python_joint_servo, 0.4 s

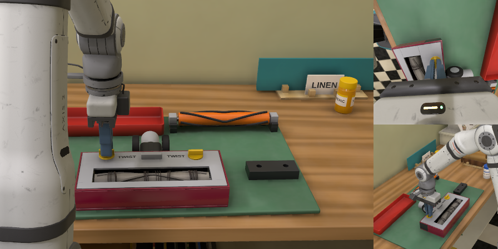R joints -14 12 120 0 48 -94, 472 101 77, 1 0 -100, 95 31 1, 5. Torso joints 418. Base. Camera -309 -279 587, 85 24 -47, 29 -96 3
arm.servo_j([-0.243, 0.216, 2.089, -0.006, 0.830, -1.642])
arm.gripper.move(0.005)
torso.move(0.418)
base.move(0.000, 0.000, 0.000)

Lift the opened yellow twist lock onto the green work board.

arm.servo_j([-0.244, 0.211, 2.087, -0.004, 0.838, -1.847])
arm.gripper.move(0.000)
